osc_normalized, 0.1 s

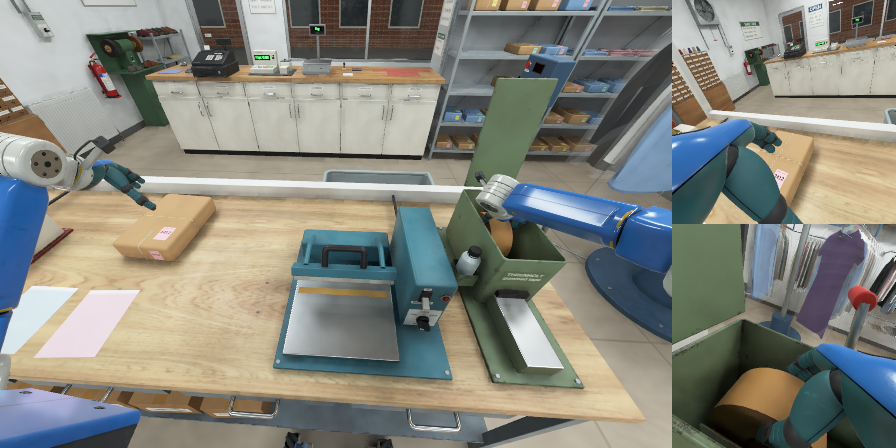R 710 -450 153, 43 0 -90, 0 -100 0, 54, tips 15 12 125, 21 80 125, 4 81 126. L 588 482 315, 34 -33 -88, -71 -70 -1, 96, tips 15 18 120, 21 -111 121, 4 -112 123. Base. Head 3 42. Camera 139 4 645, 74 4 -67, 5 -100 0

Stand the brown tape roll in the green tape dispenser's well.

[0.000, 0.000, 0.000, 0.000, 0.000, 0.000, 0.17, -0.019, -0.131, 0.019, 0.006, 0.075, 0.012, 0.000, 0.037, 0.013, 0.000, 0.000, 0.000, 0.000, 0.000, 0.000, -1.00, 0.000, 0.000, 0.000, 0.000, 0.000, 0.000, 0.000, 0.000, 0.000, 0.000, 0.000, 0.000, 0.000, 0.000]
